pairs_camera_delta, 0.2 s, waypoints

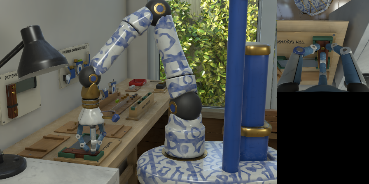R -160 195 1336, 1 98 22, -72 16 -68, 20, tips 0 -18 147, 15 9 147, -16 9 147. Camera 533, -1 -97 -22

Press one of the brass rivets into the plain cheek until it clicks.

position x=-6 y=-6 z=-6 rotation rx=-1.4 ry=-0.4 rz=+1.8 grip=-1 thumb thumb_x=+0 thumb_y=+1 thumb_z=+0 index index_x=+0 index_y=+0 index_z=+0 middle middle_x=+2 middle_y=-1 middle_z=+0
